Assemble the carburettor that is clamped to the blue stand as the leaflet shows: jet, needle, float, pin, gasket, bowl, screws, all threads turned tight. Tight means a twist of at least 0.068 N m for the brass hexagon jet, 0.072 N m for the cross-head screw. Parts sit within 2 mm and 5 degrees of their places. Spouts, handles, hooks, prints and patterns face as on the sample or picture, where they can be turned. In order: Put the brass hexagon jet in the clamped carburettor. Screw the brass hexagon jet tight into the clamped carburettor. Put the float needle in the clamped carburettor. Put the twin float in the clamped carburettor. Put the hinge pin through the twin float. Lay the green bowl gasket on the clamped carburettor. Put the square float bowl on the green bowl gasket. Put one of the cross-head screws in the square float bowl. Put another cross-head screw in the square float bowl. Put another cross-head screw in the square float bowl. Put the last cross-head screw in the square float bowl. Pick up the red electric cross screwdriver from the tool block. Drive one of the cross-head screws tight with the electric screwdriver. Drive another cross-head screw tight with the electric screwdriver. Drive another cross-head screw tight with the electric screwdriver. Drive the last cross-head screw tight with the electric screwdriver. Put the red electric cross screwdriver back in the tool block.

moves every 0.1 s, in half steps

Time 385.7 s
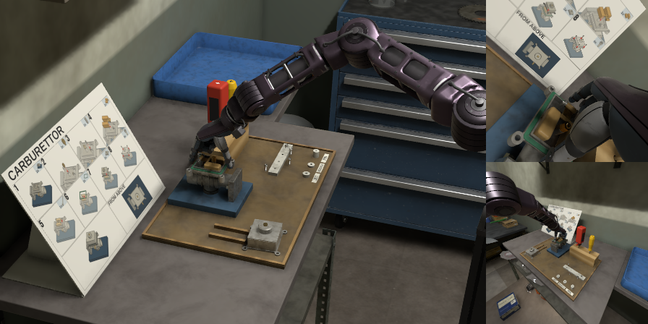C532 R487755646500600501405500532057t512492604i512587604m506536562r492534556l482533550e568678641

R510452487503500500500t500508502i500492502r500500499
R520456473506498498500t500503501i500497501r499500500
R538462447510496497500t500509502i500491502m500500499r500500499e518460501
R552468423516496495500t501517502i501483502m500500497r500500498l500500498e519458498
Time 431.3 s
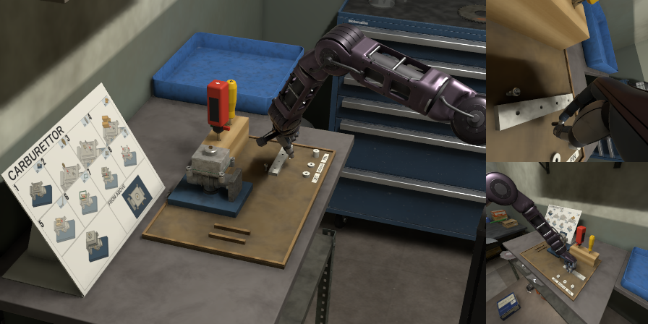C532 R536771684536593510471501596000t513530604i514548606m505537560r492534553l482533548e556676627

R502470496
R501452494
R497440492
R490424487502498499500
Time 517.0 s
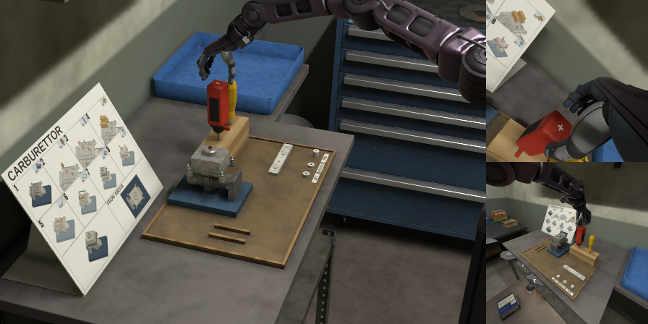C532 R490720683501600499407501537054t512506605i518572605m503573605r490573602l477575592e570659646

R500524500496516498500
R502528499496514498500
R502532496499510498500
R502536496499506498500
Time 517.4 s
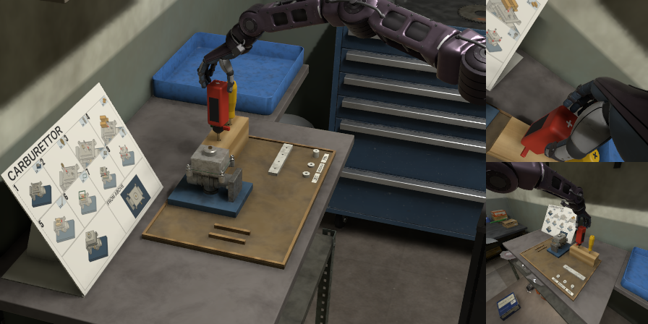C532 R490726684502600497411503545054t512506605i518572605m503573605r490573602l477575592e568663645

R502540493
R502538493
R504534495
R504520495
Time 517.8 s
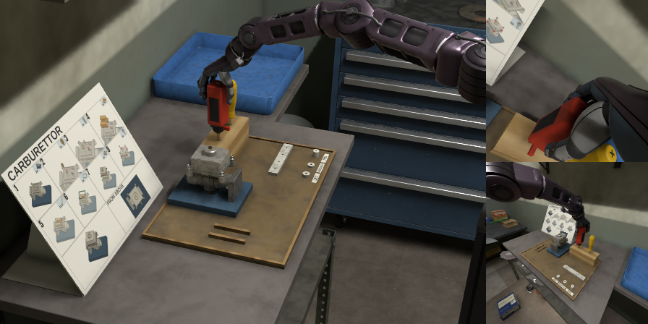C532 R490734684502600496411503546054t512506605i518572605m503573605r490573602l477575592e567668644

hold
hold
Rt500504500i500495500m500495500r500495500l500496500
R504498495i500494500l500495500
Rt500504500m500495500r500495500l500495500
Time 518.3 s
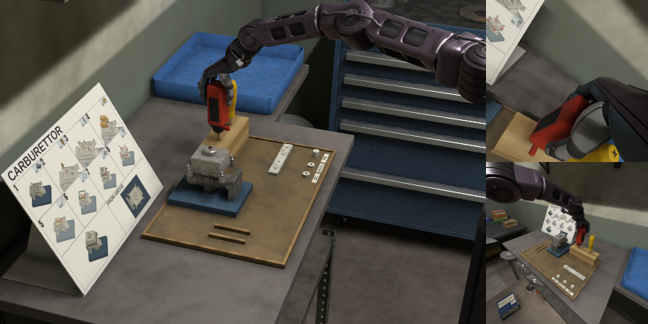C532 R490734684502600496411503546048t512509605i518569605m503570605r490570602l477571592e567669644

Rt500504500i500495500m500495500r500495500l500495500
Rt500504500i500495500m500495500r500495500l500495500
Rt500504500i500495500m500495500r500495500l500495500
Rt500499500i500501500m500495500r500495500l500495500
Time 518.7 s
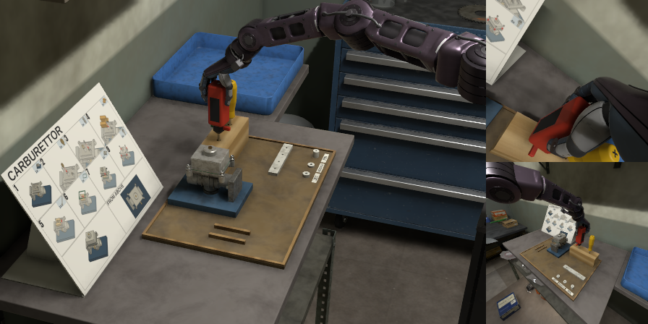C532 R490734684502600496411503546040t513512605i518564605m503565605r490565602l477566592e567669644

Rt500500499i500499500m500499500r500494500l500494500
Rt501517497i500492499m500497499r500498500
Rt503535490i499483496m500493497r500496499
Rt504545482i499477493m500488496r500493498
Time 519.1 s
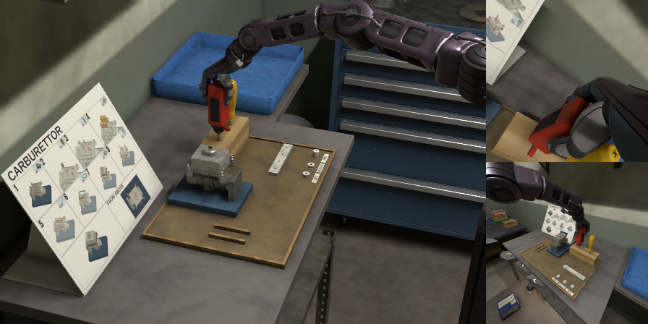C532 R490734684502600497411503546038t513512604i518563605m503563605r490562603l477560592e567669644

Rm500487496
Rt504543481i500474491m501485495r501492498l500498500
hold
Rt503543481
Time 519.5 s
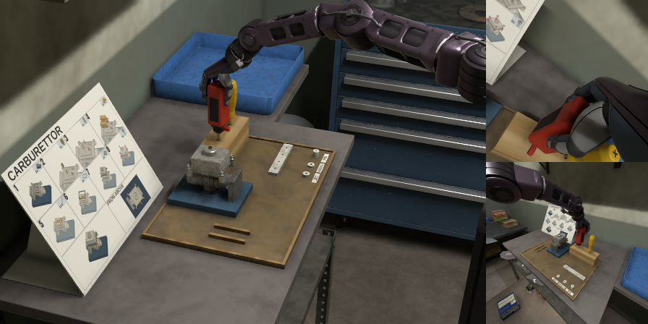C532 R490734684502600496411503546035t514514604i518563605m503562605r489562602l477559592e567669644

Rm500486496
hold
hold
R505496494
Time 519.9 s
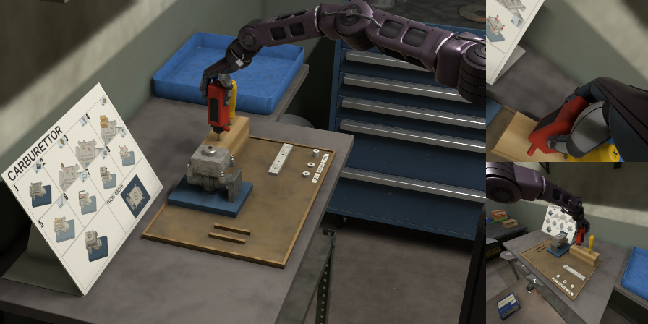C532 R490734684502600496411503546036t515514605i519562605m503562605r490562602l477558592e567669644

hold
R505496494
hold
hold
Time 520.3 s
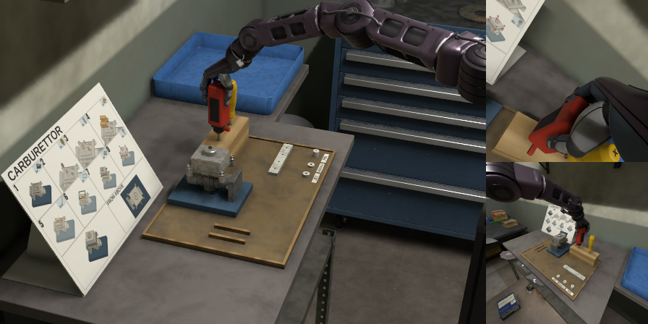C532 R490734683502600496411503546036t515514605i519562605m503562605r490561602l477558592e567668644

Rt501543481
R504492495
R504482495
R504468495
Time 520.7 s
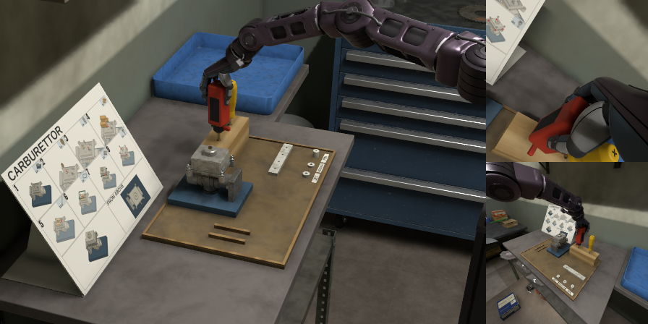C532 R490733683502600496411503546036t514514605i519562605m503562605r490562602l477558592e567668644

R505454496
R503440498
R503428498
R502424496
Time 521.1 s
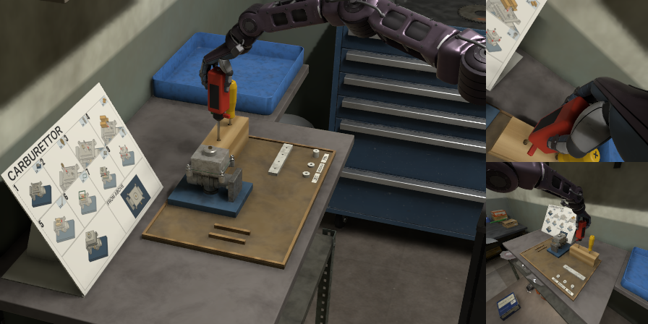C532 R490725684502600497411503546036t514514605i519562605m503562605r490562602l477558592e568661645

R501430492
R496442478501500502500
R486456451
R478466424501500502500
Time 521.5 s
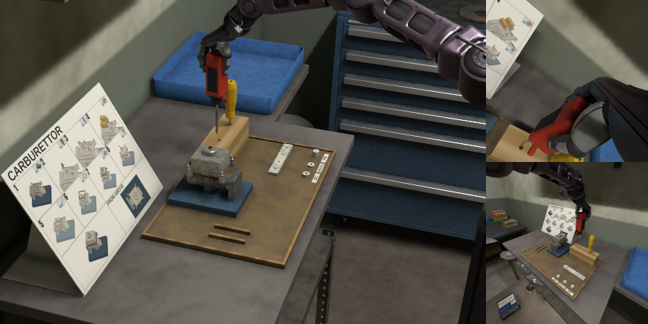C532 R489712680502600497411503546036t514514605i519562605m503562605r490562602l477558592e569653644

R472468406504500502500
R471468402
R472470409502500503500
R478478427
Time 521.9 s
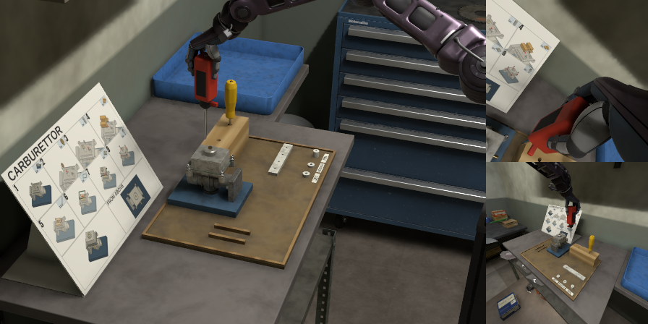C532 R483707665501600499411501546036t514514605i519562605m503562605r490562602l477558592e566642636

R487488450501500502500
R494496469
hold
Rt501543480m501486495
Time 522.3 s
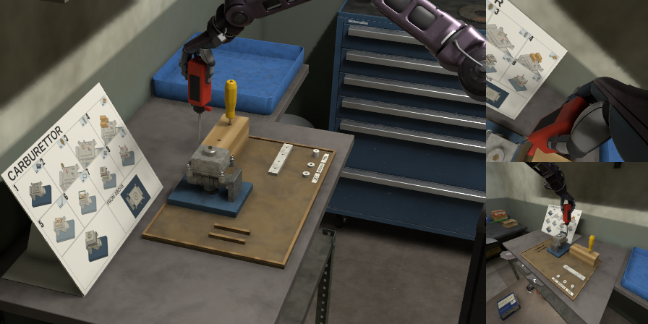C532 R480706656500600500411500546036t514514605i519562605m503562605r490562602l477558592e564640633

hold
hold
hold
R505504496
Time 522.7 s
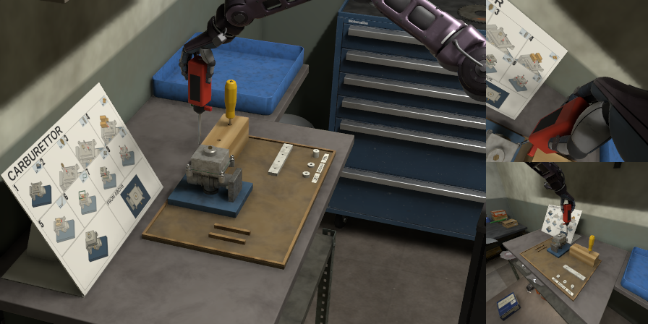C532 R480706656500600500411500546036t512514604i519562605m503562605r490562602l477558592e564640633

R506510495
R506514495
R502512496
R502510496500502500500
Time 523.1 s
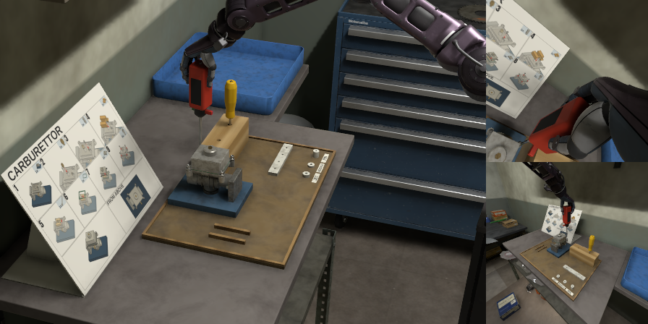C532 R480709656500600500411500546036t512514604i519562605m503562605r490562602l477558592e564640633

R502508496
R505506496
R505506496
R504508495
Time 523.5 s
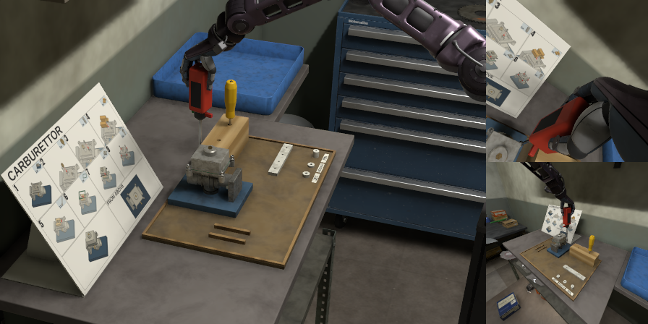C532 R480710656500600499412500547036t512514604i519562605m503562605r490562602l477558592e563641633

R502510496
hold
R500510497t504544481i498475492m501486496
R500510497500502497500
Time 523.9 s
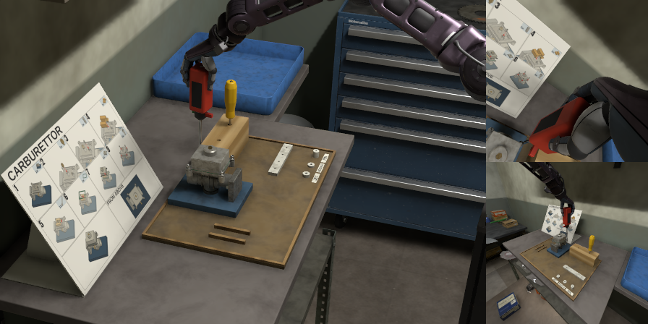C532 R480710656499600500412499547036t511513604i518561605m504562605r490562602l477558592e563642633

hold
hold
R501510494500500500500
hold
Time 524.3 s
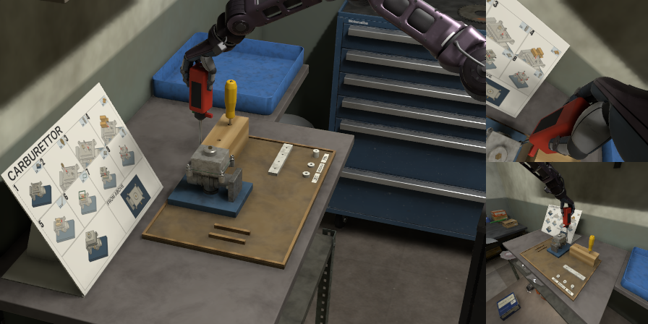C532 R480710656499600500412500548036t511514604i517562605m504562605r490562602l477558592e563642632

hold
Rt506544481r500493499
R502510496499502498500
hold
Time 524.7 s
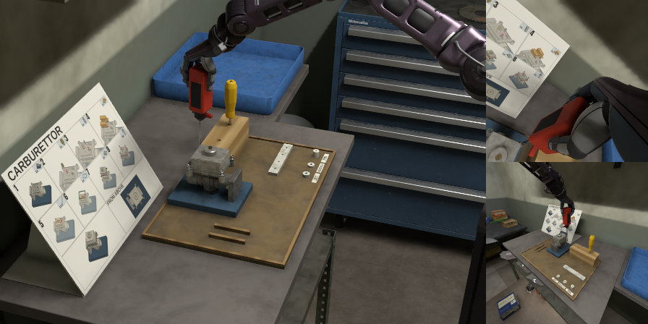C532 R480710656499600500412499548036t513514604i517562605m504562605r489562602l477558592e563641632

hold
hold
R502510496
hold
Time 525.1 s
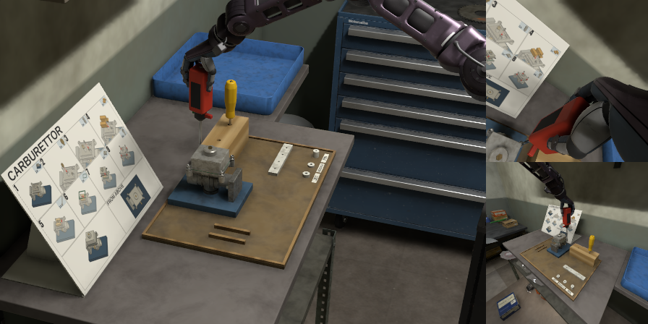C532 R480711656499600500413500549036t514513604i517562605m504562605r489561602l477558592e562641632

hold
hold
R502510496500502497500
hold
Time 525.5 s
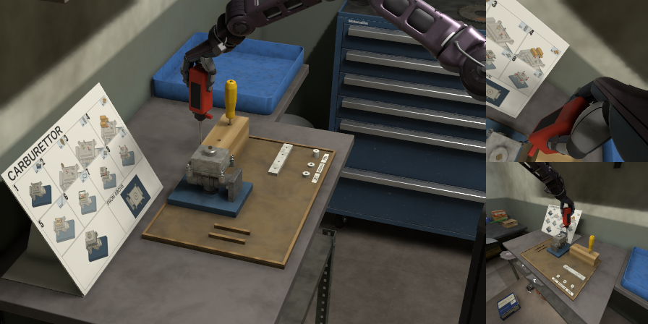C532 R480711656499600500413500549036t514513604i517562605m504562605r489561602l477558592e562641632

hold
R502510496500500500500
hold
hold
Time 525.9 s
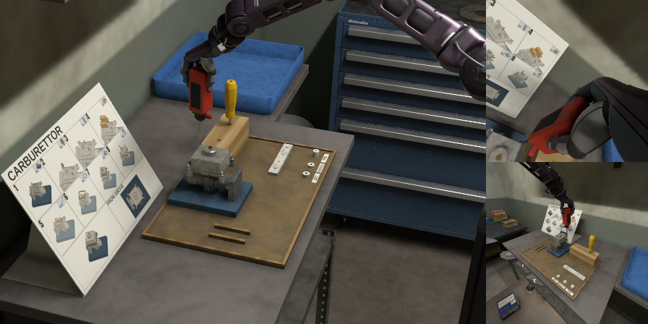C532 R480711656499600500413499549036t514513604i517562605m504562605r489561602l477558592e562641632

Rt503544481m500487496r501493499
R502508496499502498500
Re491502492
R502508496
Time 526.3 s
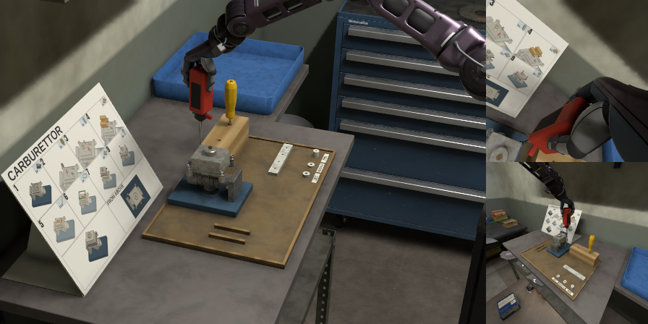C532 R480711656499600499413500550036t513513604i517562605m504562605r490561602l477558592e562641631

hold
hold
R502508496
hold
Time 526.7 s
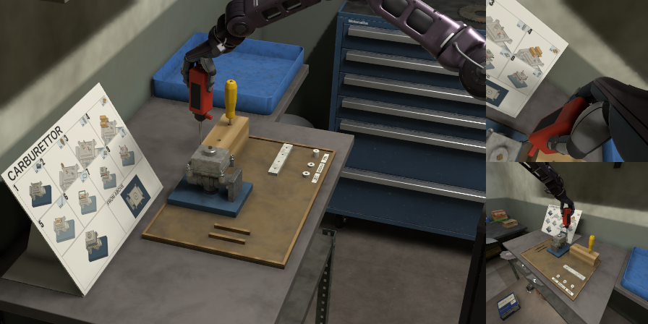C532 R480711656499600499414500550036t513513604i517562605m504562605r490561602l477558592e562641631

R502508496502502499500
hold
hold
R502506496499500498500
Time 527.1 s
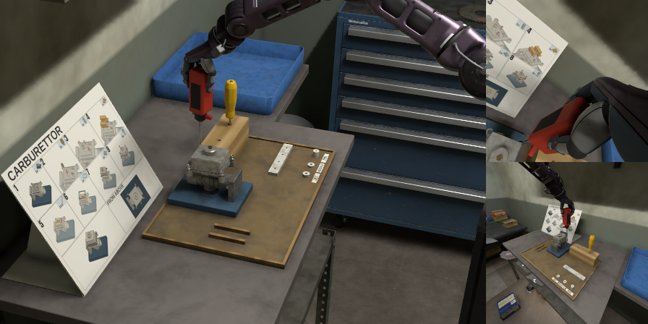C532 R480711656499600500414499551036t513513604i517562605m504562605r490561603l477558592e561640630

hold
hold
R502498499500500500500
hold
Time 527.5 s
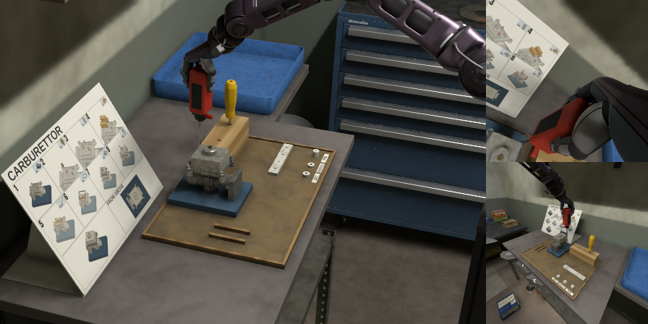C532 R480711656499600500413500550036t508513604i517561605m504562605r490564603l477558592e561641630

R502498499
Ri500477492r500490497
hold
Rt510544481
R502498496500500500500
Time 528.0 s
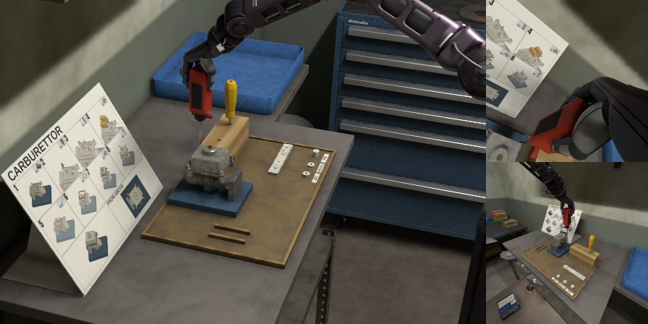C532 R480711656499600500413500550036t508513604i519561605m504562605r490564602l477558592e562640630

R502496496500498500500r500491498
R502496496500496500500
R502496496500496500500t510545480
R503494498500496500500
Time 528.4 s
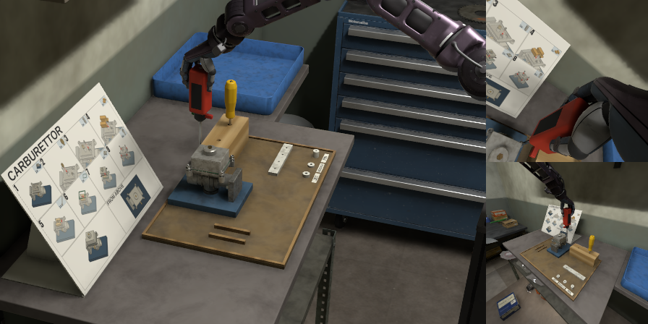C532 R480711656500600500412500548036t510513604i519561605m504562605r490564602l477558592e562641631

R503494498500496500500
R502494496501496502500
R502492496501496502500
R502488496t509545480
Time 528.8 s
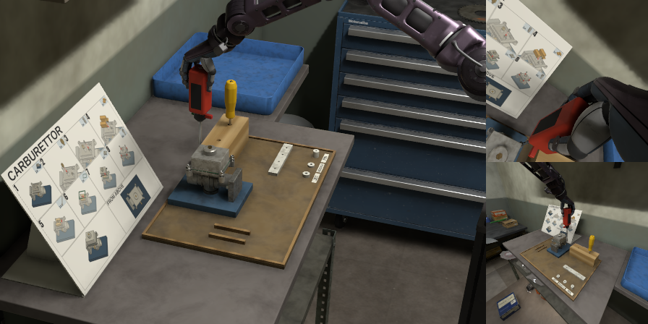C532 R480711656499600500411500545036t512513604i519561605m504562605r490563602l477558592e563641633

R502482496500498500500
R501466492500498500500
R501452484
R492448466500494497500t502544480i498474491r500495499
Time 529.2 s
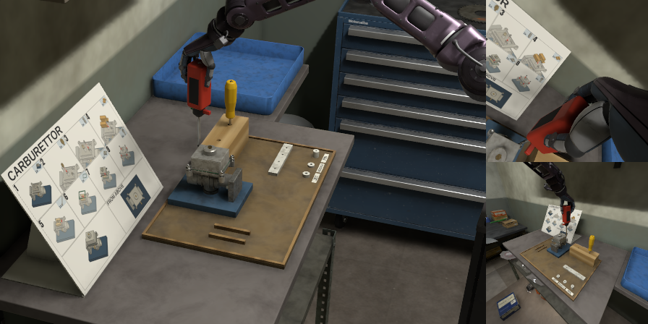C532 R480706656499600499410500543035t518514604i519562605m504561605r490560602l477558592e564639633

R481456442500490497500
R474482425498488497500
R471504422498488497500t500544481r500495499
R481522442
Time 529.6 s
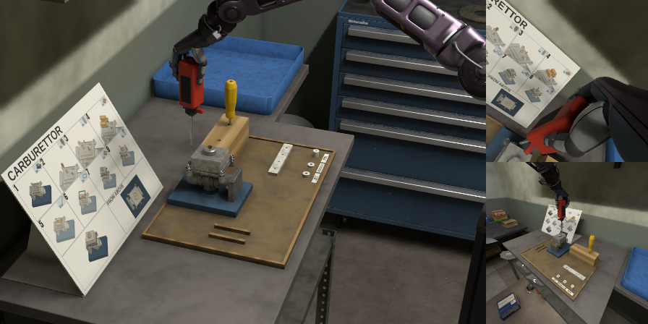C532 R475701644502600499407502537035t519514604i517562605m504561605r489559602l477558592e561639629

R491530464499494498500t499543481
R499524486
Rt498543481r501494499
hold
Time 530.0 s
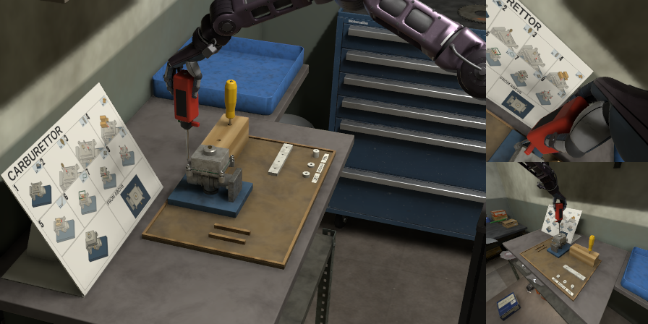C532 R473706640503600498406503534035t517514604i517562605m504561605r489560602l477558592e559641628

hold
hold
R504502499t499543481
R505508504
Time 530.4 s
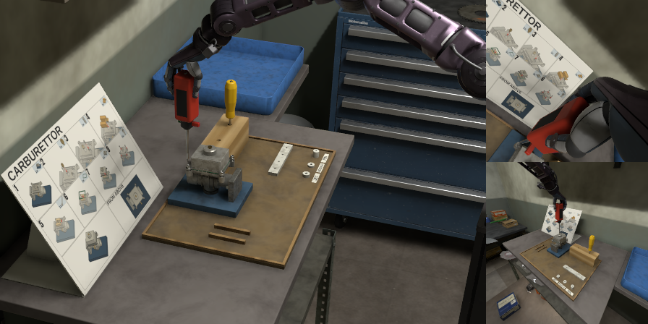C532 R473707640503600498406503534035t516514604i517562605m504561605r490560603l477558592e559641628

R507512502
R504512499t499543481
R505510496502502499500
R502506496
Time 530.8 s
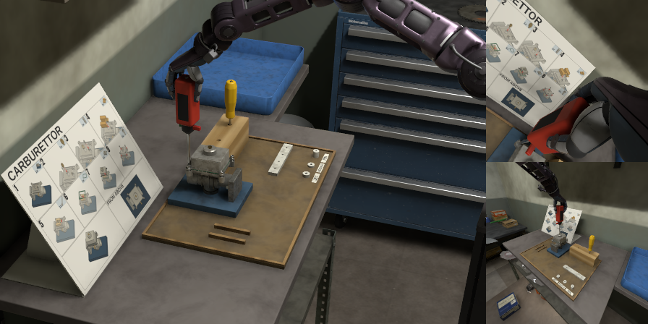C532 R474710641503600498406503535035t515514604i517562605m504562605r489561603l477558592e559643628

R502504496
R503506498
R505508496t499543481r501492498
R505510496
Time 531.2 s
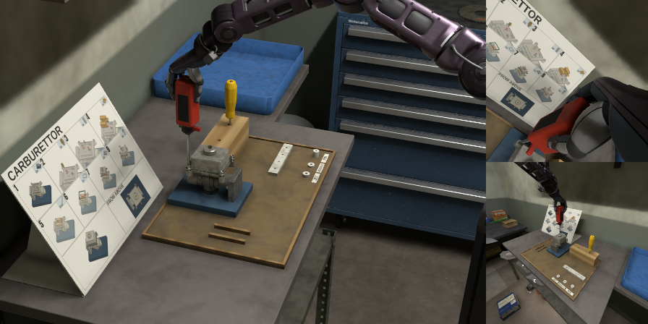C532 R474710641502600499406503535035t513514604i517562605m504562605r490561603l477558592e558643628

hold
R502510496500502500500
hold
hold
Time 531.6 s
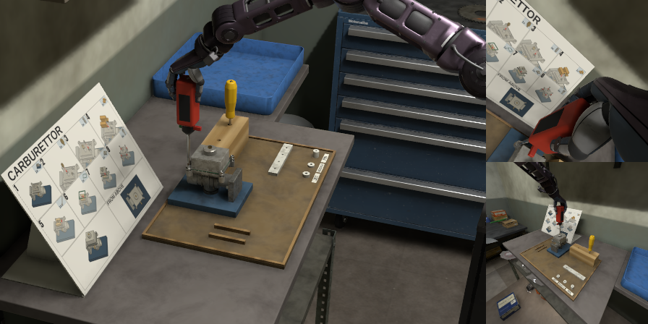C532 R474711641502600499407502536036t509514604i517561605m504562605r490563603l477558592e558643627

Rt505544482i500476492
hold
hold
Rt506544481r500491498
